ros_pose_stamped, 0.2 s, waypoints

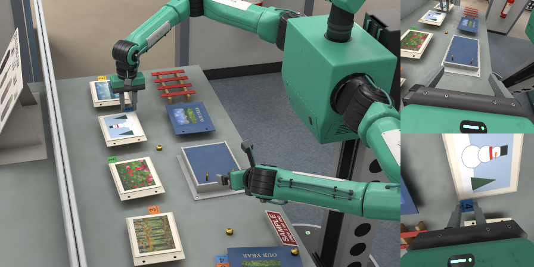R 624 -334 43, 0 1 -100, 100 3 0, 29. L 416 215 124, -1 -84 -54, -100 1 0, 110. Base. Camera 924 1451 1170, -25 -79 -57, -96 28 3
right_pose: {position: {x: 0.6241, y: -0.3339, z: 0.0428}, orientation: {x: -0.697, y: -0.717, z: -0.003, w: 0.005}}
right_gripper: {position: 0.0291}
left_pose: {position: {x: 0.4161, y: 0.2148, z: 0.1236}, orientation: {x: 0.618, y: -0.624, z: 0.337, w: 0.339}}
left_gripper: {position: 0.1100}
base: {forward: 0.0000, left: 0.0000, turn_left: 0.000}

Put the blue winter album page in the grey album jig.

right_pose: {position: {x: 0.6148, y: -0.3239, z: 0.0635}, orientation: {x: -0.697, y: -0.717, z: -0.004, w: 0.005}}
right_gripper: {position: 0.0004}
left_pose: {position: {x: 0.4160, y: 0.2150, z: 0.1236}, orientation: {x: 0.618, y: -0.624, z: 0.338, w: 0.339}}
base: {forward: 0.0000, left: 0.0001, turn_left: 0.000}
